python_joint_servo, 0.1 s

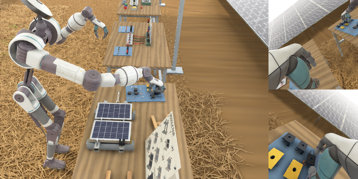R joints 91 15 -80 54 47 -54 44, 971 -13 25, 0 1 -100, 100 9 0, 26, tips 24 26 133, 25 90 135, 8 54 93. L joints 4 56 49 133 69 -96 14, 444 524 290, 0 1 -100, -100 0 0, 40, tips 21 -28 153, 33 -89 155, 9 -88 155. Torso joints 503. Base. Camera 807 -1739 1232, -1 83 -56, 100 3 2
right.servo_j([1.580, 0.254, -1.400, 0.951, 0.824, -0.935, 0.772])
right.gripper.move(0.026)
right.move_thumb(0.024, 0.026, 0.133)
right.move_index(0.025, 0.090, 0.135)
right.move_middle(0.008, 0.054, 0.093)
left.servo_j([0.063, 0.978, 0.856, 2.316, 1.209, -1.684, 0.252])
left.gripper.move(0.040)
left.move_thumb(0.021, -0.028, 0.153)
left.move_index(0.033, -0.089, 0.155)
left.move_middle(0.009, -0.088, 0.155)
torso.move(0.503)
base.move(0.000, 0.000, 0.000)

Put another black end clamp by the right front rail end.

right.servo_j([1.577, 0.253, -1.401, 0.952, 0.821, -0.933, 0.774])
right.move_index(0.025, 0.091, 0.135)
right.move_middle(0.008, 0.054, 0.092)
